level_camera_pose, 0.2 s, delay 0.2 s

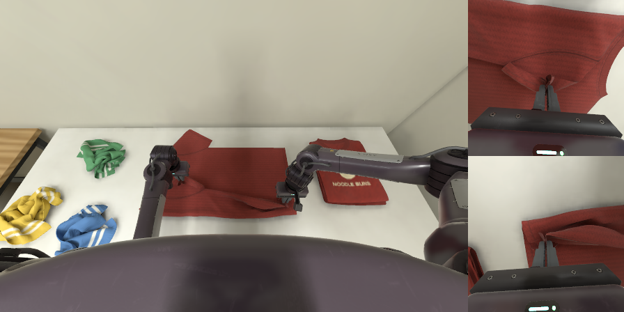R 219 733 234, 0 100 -9, -100 0 0, 3. L -237 711 326, 0 100 5, -100 0 -1, 4. Base. Head 0 58. Camera 1583, 0 85 53, 100 0 0
R555683309500600491400500500003 L441678332500600505400500499004 B500500500 E500500

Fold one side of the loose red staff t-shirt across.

R555683315500600491400500500000 L441678338500600505400500499000 B477501499 E499500
